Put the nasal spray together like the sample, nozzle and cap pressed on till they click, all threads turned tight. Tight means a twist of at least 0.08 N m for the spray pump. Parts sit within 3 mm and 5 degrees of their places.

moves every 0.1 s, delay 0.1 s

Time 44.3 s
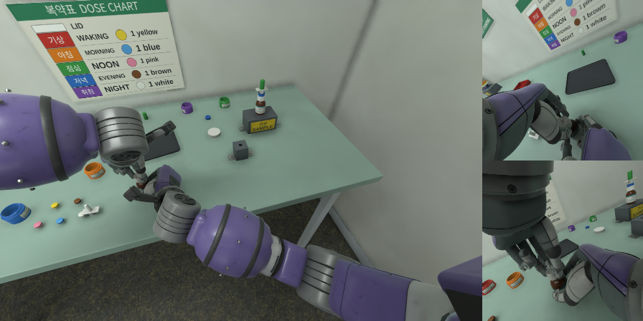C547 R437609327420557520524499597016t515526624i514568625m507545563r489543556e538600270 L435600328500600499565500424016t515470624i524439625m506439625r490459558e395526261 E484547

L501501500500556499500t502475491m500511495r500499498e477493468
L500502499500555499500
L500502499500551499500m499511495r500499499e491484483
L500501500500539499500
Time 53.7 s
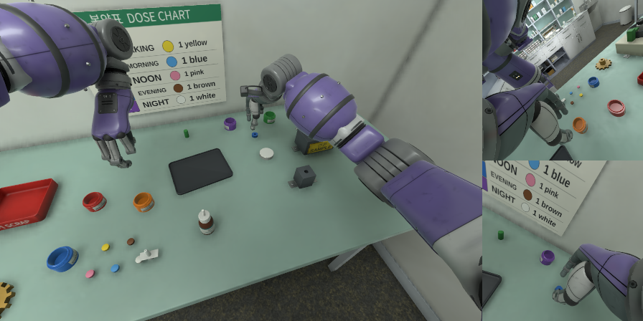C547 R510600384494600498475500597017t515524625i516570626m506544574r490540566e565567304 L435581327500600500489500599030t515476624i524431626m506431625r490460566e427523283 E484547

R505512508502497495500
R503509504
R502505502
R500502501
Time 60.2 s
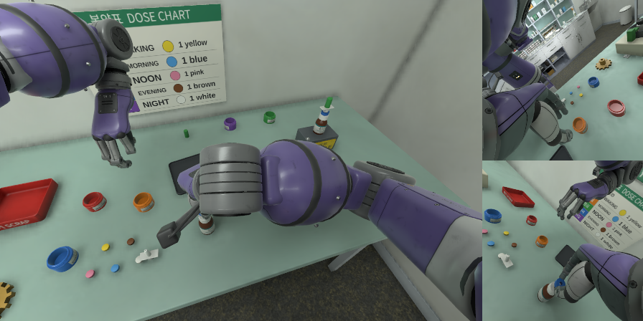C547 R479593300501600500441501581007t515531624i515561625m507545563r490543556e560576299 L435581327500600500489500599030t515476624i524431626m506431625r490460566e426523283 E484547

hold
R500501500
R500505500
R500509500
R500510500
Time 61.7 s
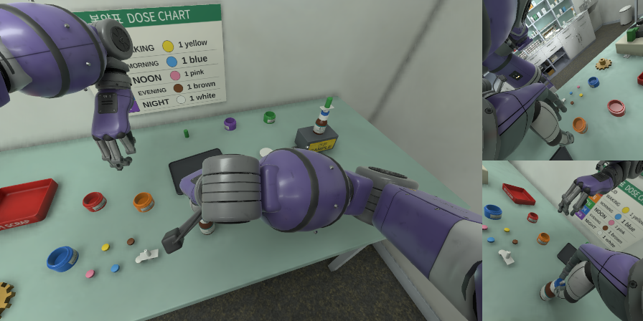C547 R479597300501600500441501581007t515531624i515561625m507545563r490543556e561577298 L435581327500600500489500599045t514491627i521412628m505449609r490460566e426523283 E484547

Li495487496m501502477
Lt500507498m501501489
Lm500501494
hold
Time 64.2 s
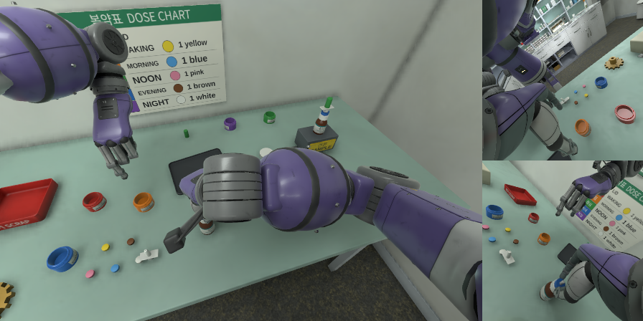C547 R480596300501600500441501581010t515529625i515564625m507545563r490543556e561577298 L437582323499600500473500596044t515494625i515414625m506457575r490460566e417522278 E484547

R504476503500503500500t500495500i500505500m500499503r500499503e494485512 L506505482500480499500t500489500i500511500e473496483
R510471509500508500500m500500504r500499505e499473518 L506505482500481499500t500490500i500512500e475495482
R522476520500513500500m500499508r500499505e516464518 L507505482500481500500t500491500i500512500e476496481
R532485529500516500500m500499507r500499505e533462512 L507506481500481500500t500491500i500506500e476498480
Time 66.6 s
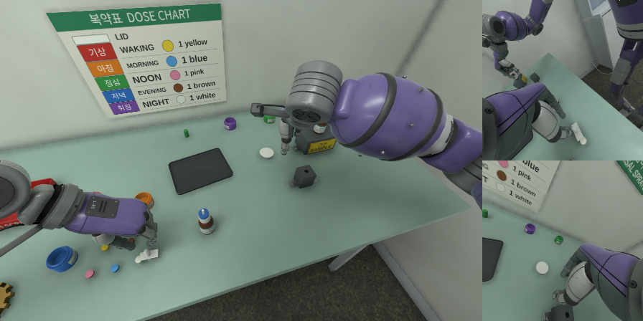C547 R527587343501600500515500599017t515524625i515569626m507543574r490541566e593555295 L451599285500600500403500477010t515471625i516436625m506456574r490460566e380524232 E484547

hold
hold
hold
L499507500
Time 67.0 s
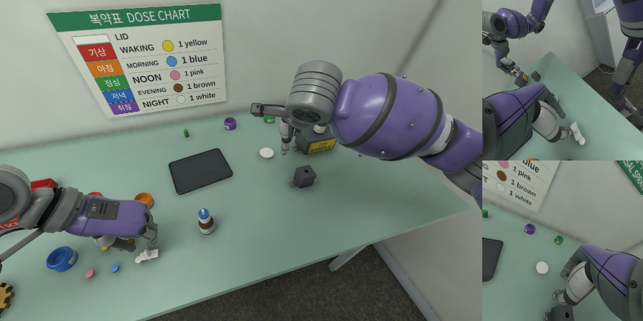C547 R527587343501600500515500599017t515524625i515569626m507543574r490541566e593555295 L451600284500600500403500476010t515471625i516436625m506456574r490460566e380524232 E484547

L499515500
L499518500
L500517500e500515501
L500515500e500513501
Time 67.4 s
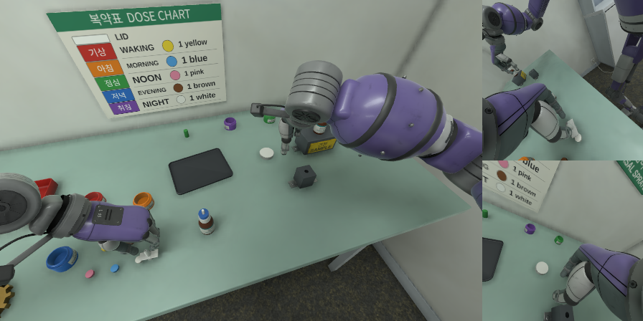C547 R527587343501600500515500599017t515524625i515569626m507543574r490541566e593555295 L450606284500600500403500477010t515471625i516436625m506456574r490460566e380526233 E484547

L500511500
L500506500
hold
hold
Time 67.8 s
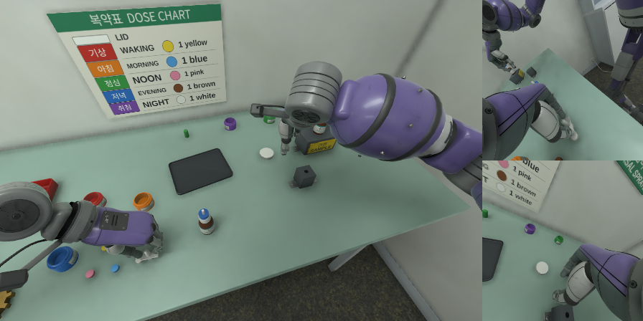C547 R527587343501600500515500599017t515524625i515569626m507543574r490541566e593555295 L450610284500600500403500477010t515471625i516436625m506456574r490460566e380530234 E484547

hold
L500501500t500493499i500504500
hold
Li500504500
Lt499496500i500504500
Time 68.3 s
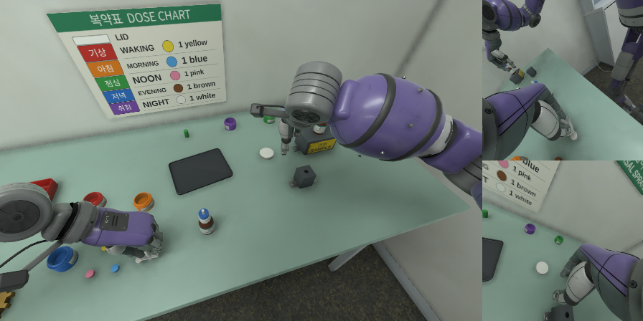C547 R527587343501600500515500599017t515524625i515569626m507543574r490541566e593555295 L450610284500600500403500476002t515465624i516439625m506456574r490460566e381530234 E484547

Li500504500
Lt500497500i501504500
Lt500499500i500502500
Lt501494498i501505498m500500499r500500498
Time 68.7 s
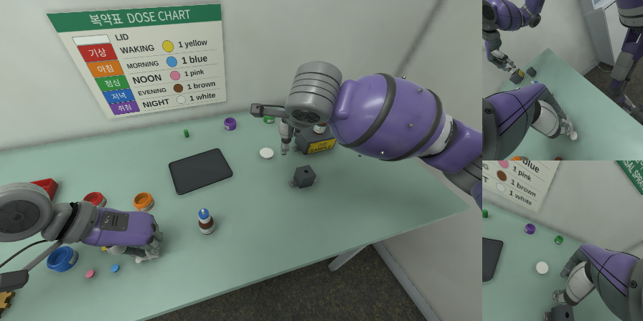C547 R527587343501600500515500599017t515524625i515569626m507543574r490541566e593555295 L450610284500600500403500477000t515463625i516442626m506456574r490460566e381530234 E484547

L500499500t501490496i501510496m500500497r500500497
L500494500500499499500t502488496i502511496r500500497
L501487501500497499500i502511496m500500497r500500497
L504480502500492500500t501489496m500500497r500500497
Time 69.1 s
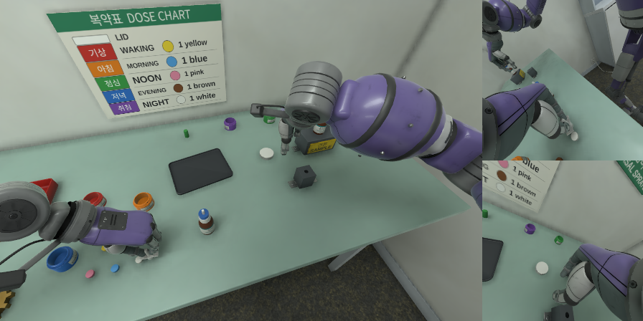C547 R527587343501600500515500599017t515524625i515569626m507543574r490541566e593555295 L451608284501600500403501475000t515462624i516443625m506456571r490460563e380529232 E484547

L508476505500488500500m500500497r500500497
L515472509500484500500m500500497r500500497
L521472511500482500500e505479512
Re501497500 L525473513500481500500m500500497r500499497e508480519
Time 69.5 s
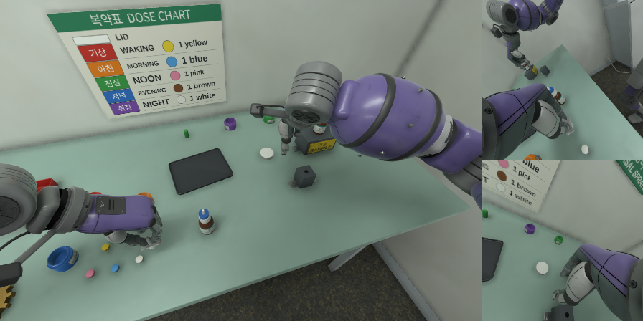C547 R527587343502600500515500599017t515524625i515569626m507543574r490541566e593555295 L456596288500600500411500455000t515462624i516443625m506456568r490460559e381523234 E484547

L527476515500480500500
L529478516500480500500m500500497
L530480516500480499500m500500497r500499499
L528482515500482499500
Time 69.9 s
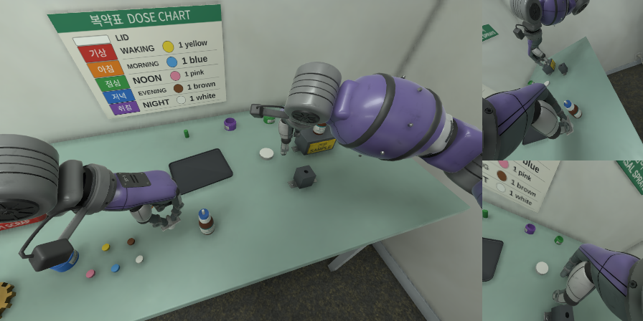C547 R527587343502600500515500599017t515524625i515569626m507543574r490541566e594555295 L468587294500600500427500432000t515462624i516443625m506456564r490459557e386518245 E484547

L526486514500483499500
L522493512500486500500m500499499r500499499e519495528
L519499511500488500500
L512504507500491500500
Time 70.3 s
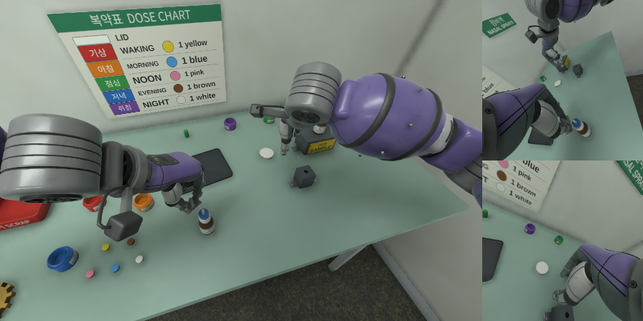C547 R527587343502600500515500599017t515524625i515569626m507543574r490541566e594554295 L478584300500600500442500418000t515462624i516443625m506455563r490457556e394516257 E484547

L506507503500494499500
L501507500500497500500
L500505500500498500500
L500503500
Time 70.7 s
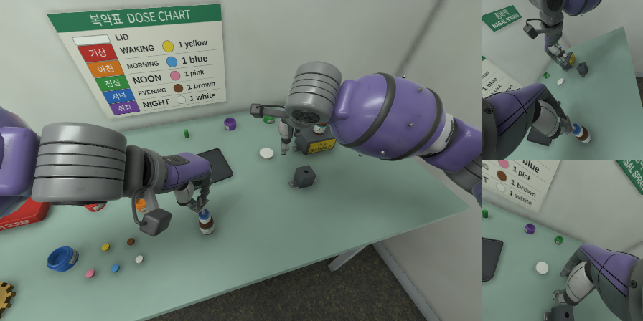C547 R527587343501600500515500599017t515524625i515569626m507543574r490541566e594554295 L479586300500600500448500415000t515462624i516443625m506455563r490457556e396518260 E484547

hold
hold
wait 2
L501502499502500499500
L502503499503501498500
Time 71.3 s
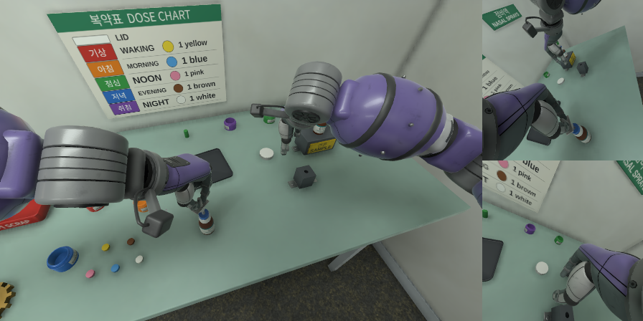C547 R527587343501600500515500599017t515524625i515569626m507543574r490541566e594554295 L479587300501600501448501415000t515462624i516443625m506455563r490457556e395519259 E484547

L501504499
L500504500
L500504500
L500504500
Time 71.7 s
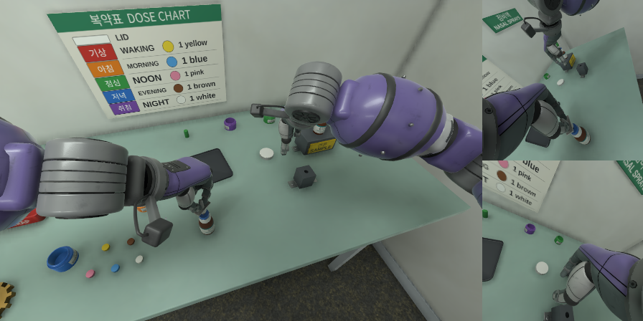C547 R527587343501600500515500599017t515524625i515569626m507543574r490541566e594554295 L480588300502600503447503415000t515462624i516443625m506455563r490457556e395521259 E484547

L500503500
L500502500
hold
hold
Lt502490497
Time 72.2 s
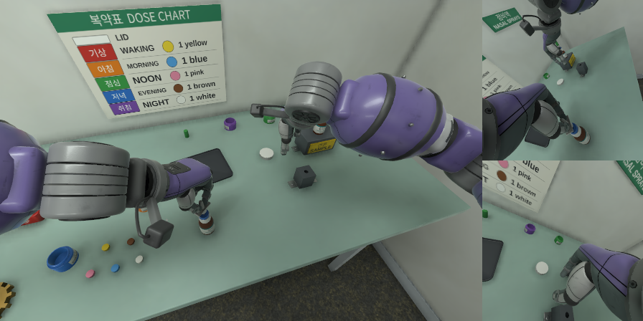C547 R527587343501600500515500599017t515524625i515569626m507543574r490541566e594554295 L480589300502600503447503415000t515461624i516443625m506455563r490457556e395522259 E484547

hold
hold
L500504500500498500500t502485495i502514495
L500508500i502515494
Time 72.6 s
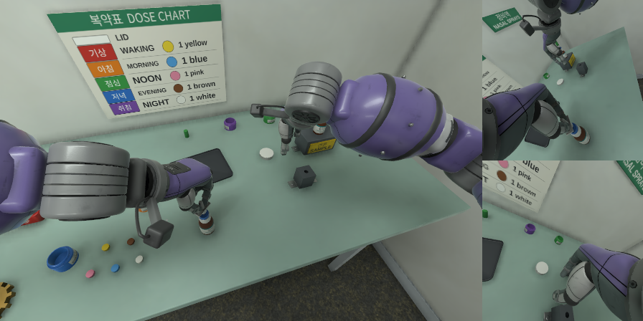C547 R527587343501600500515500599017t515524625i515569626m507543574r490541566e594554295 L480589300502600503447503415000t515462624i516443625m506455563r490457556e395522259 E484547

L500511500500498500500t503485494
L499512500i503516494
L498513500
L498515501t501485495
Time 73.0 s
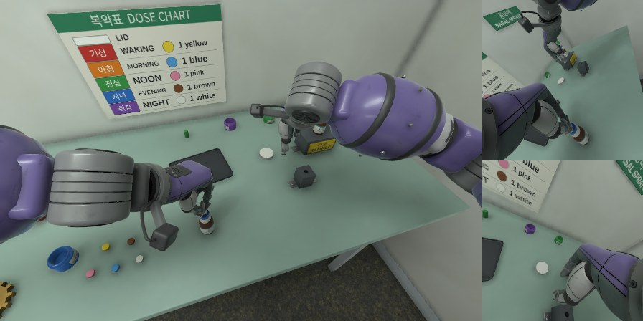C547 R527587343501600500515500599017t515524625i515569626m507543574r490541566e594555296 L480591301502600504449504414000t516461623i516443625m506455563r490457556e395525260 E484547

L498515501
L499514500e502504503
L499515500e502505503
Le501508502
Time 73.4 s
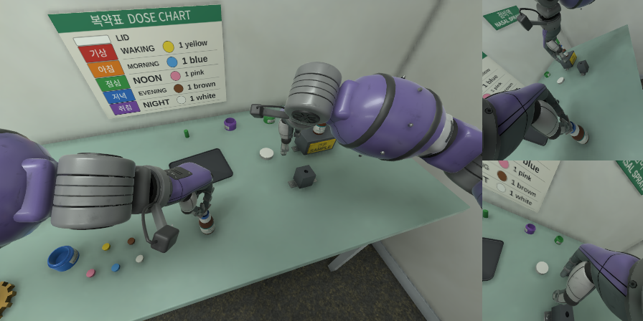C547 R527587343501600500515500599017t515524625i515569626m507543574r490541566e594555296 L480592301503600504449505414000t515461623i517444625m506455563r490457556e395524261 E484547

L498516501
hold
hold
R494502506500500503500t500504499i500497499 L499507500499499501500t501492498i501508498
R487503511501500506500t501508498i501493498m500500499r500500498 L499500500499498501500t500501500i500501500
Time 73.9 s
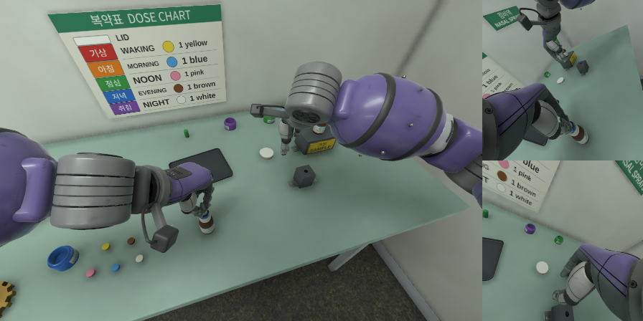C547 R526587343500600500515500599016t515525624i515568625m507543574r490541566e593555296 L480592301502600503450504414000t515461623i517443625m506455563r490457556e395524260 E484547

R479504517502499509500t500503500i500498500m500500501r500499500 L500499500499499501500i500499500
R473504519502498512500t500505499i500496499m500500499r500500499 L500499500500501500500t500502500
R466505523502498515500t501508498i501492498m500500497r500500497 L499498500t500501500i500498500
R463506526503498517500t500497501i499502501m499500501r500500501 L499496501t500502500i499498500
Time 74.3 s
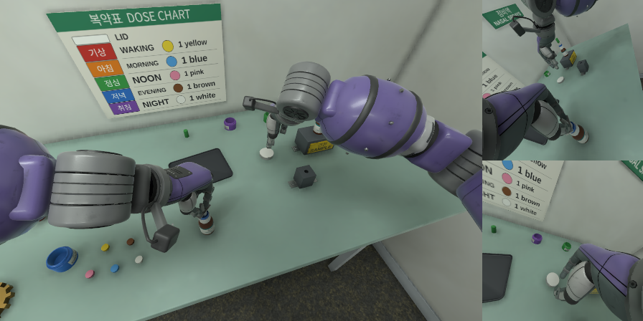C547 R515589351484599502513500599005t515533623i516562624m507543572r490540564e588559298 L480591300502600503450503414001t515464624i517441625m506455563r490457556e395523260 E484547

R460508528503498518500r500500502 L500490501t500509500i499491500m500501504r500501504
R459508528503498518500m500500502r500500502e479513505 L500483501t500515501i499486500r500503506
R459508528502498518500t500497500m500501501e477512505 L496473501t500519501i499482500m500501508r500502508
R459508528502498518500i500501500e476513504 L489467504499500500500t500519500i499482500m500500505
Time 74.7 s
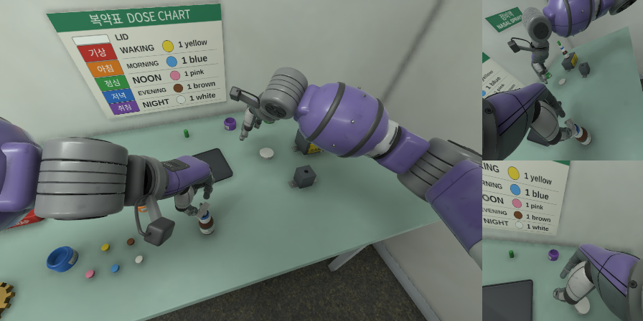C547 R499591361463593504511500599013t515527625i515567626m506543574r490540566e582563299 L479586300502600503450503414017t515475624i515430625m506456566r490459560e395521259 E484547

R459508528502498519500e474515504 L475468510t500517500i500484500m500500506r500500504
R460509528502499519500e471515503 L462474517499500501500
R459510528502499519500e468514503 L453480520499500501500t500506500m500500503
R460509527503498517500e467510503 L452486521
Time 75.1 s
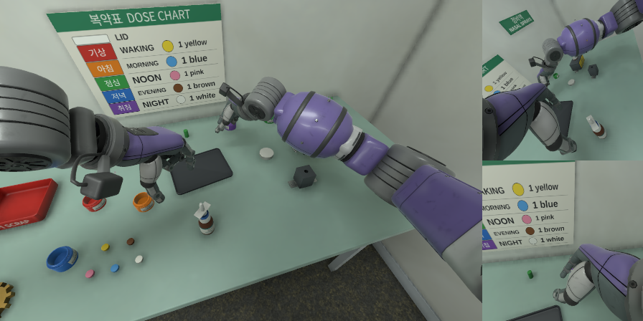C547 R482594373440580504508501600014t515526624i515567626m506544575r490540566e570569301 L468573305501600502450502414045t515494625i515411626m506456573r490460565e390512250 E484547

R463512525502498516500 L454490520499500500500
R467511522502499515500 L460493517
R472512518501500513500 L465494515499500501500
R476512513501499511500 L471495512
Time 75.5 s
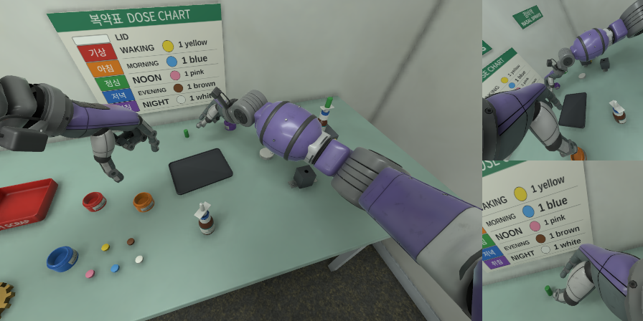C547 R465599383422562504505501600014t515526624i515567626m506544575r490540566e553572303 L447569314501600500450501414047t515496625i515411625m506456574r490460566e384513238 E484547

R482512509501499509500 L479496509
R488511506501500507500 L485498506
R494507503 L491499504
R497504501 L495499502
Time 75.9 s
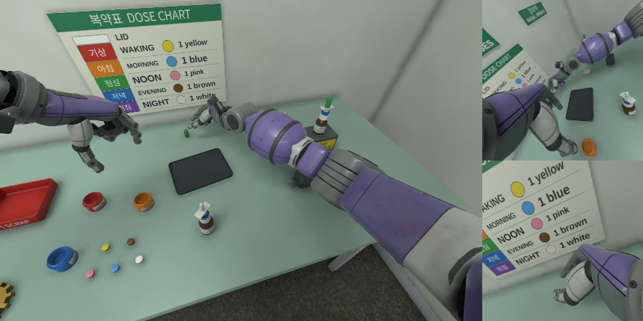C547 R459602386416554503504500600014t515526624i515567626m506544575r490540566e546572303 L440567317501600500450500414047t515496625i515411625m506456574r490460566e383514236 E484547

L498500501
R499501501
hold
hold
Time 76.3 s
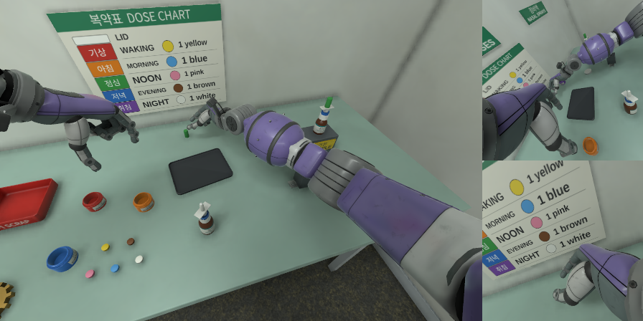C547 R458603386416555504504500600014t515526624i515567626m506544575r490540566e545572303 L440567317500600500450500414047t515496625i515411625m506456574r490460566e383515236 E484547

hold
R496506499
R491513498
R489517498500499501500
R490517499
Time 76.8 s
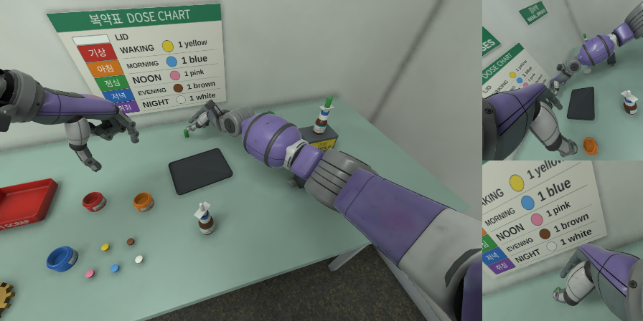C547 R456605386416555504504500600014t515526624i515567626m506544575r490540566e543573302 L440567317500600500450500414047t515496625i515411625m506456574r490460566e383515236 E484547

R492514500
R493511500
hold
R499503500
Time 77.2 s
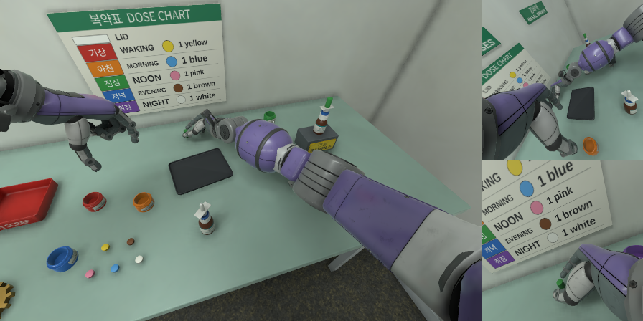C547 R452612386416554503503500600014t515526624i515567626m506544575r490540566e537572302 L440567317500600500450500414047t515496625i515411625m506456574r490460566e383515236 E484547

hold
hold
Rt500502500i500496500
R500501500t500505500i500494500
Ri500494500
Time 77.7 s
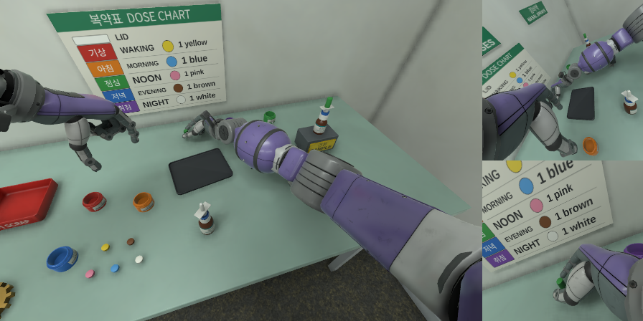C547 R452612386416554503503500600012t515527624i515566626m506544575r490540566e537572302 L440567317500600500450500414047t515496625i515411625m506456574r490460566e383515236 E484547

Rt500504500i501494500
Rt500504500i501494500
Rt500504500i501494500
Rt500501500i500497499
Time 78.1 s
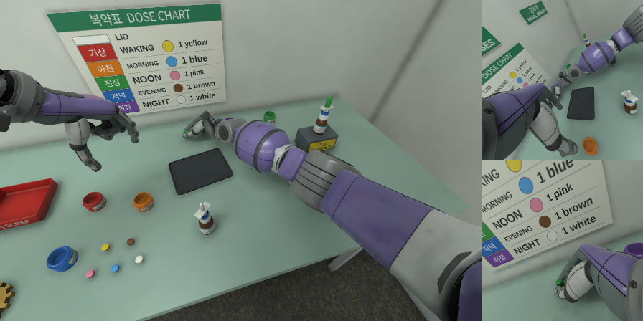C547 R452612386416554503503500600005t515532624i516559626m506544575r490540566e537572302 L440567317500600500450500414047t515496625i515411625m506456574r490460566e383515236 E484547

Rt501505498i501493497m500500498r500500499
R500499500t501510497i502490496m500500497r500500497
R500493499500499500500i501491497m500500497
R501485497500498500500t501511497i501491497m500500497r500500497
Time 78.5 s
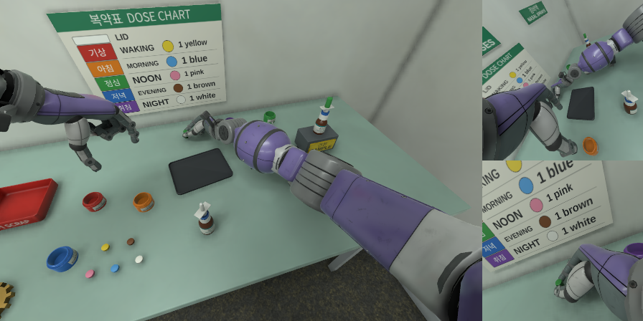C547 R452612386416554503503500600004t515532624i516557625m506544573r490540565e537572302 L440567317500600500450500414047t515496625i515411625m506456574r490460566e383515236 E484547

R504478489500495500500m500500497r500500497
R507474479500492500500t501510497m500500497r500500497e534500502
R512473468500490500500
R514475459500488500500m500500497r500501497
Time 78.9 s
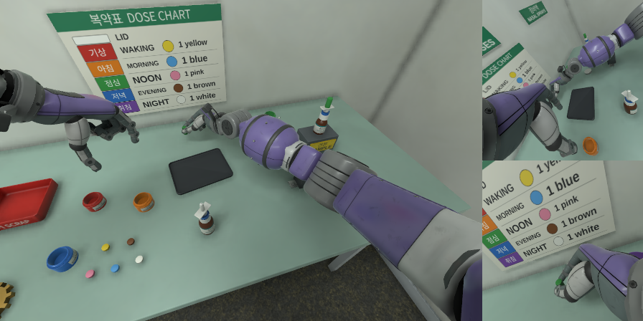C547 R455602380416554496495500600003t515533624i516557625m506544569r490540560e550573302 L440567317500600500450500414047t515496625i515411625m506456574r490460566e383515236 E484547

R516477453500487500500
R516480452500487500500
R516482450499486500500m500500497r500501498e541495492
R516483449499486501500e539492492
